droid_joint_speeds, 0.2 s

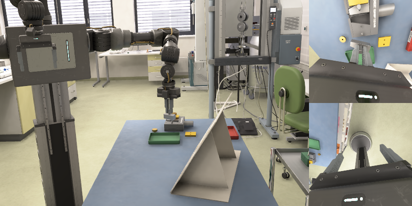R joints 152 7 -126 124 -34 39 -154, 379 -80 413, 0 0 -100, 0 -100 0, 110. L joints 81 90 -100 123 -74 -10 67, 293 525 118, 0 0 -100, 82 57 0, 11. Torso joints 848. Base. Camera 1673 -184 562, -88 40 -25, 42 90 -4

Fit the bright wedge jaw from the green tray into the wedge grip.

[0.00, 0.00, 0.00, 0.00, 0.00, 0.00, 0.00, 0.00, -0.07, 0.37, 0.00, -0.05, 0.10, 0.03, 0.29, 1.00, 0.000, 0.000, 0.000, 0.00]
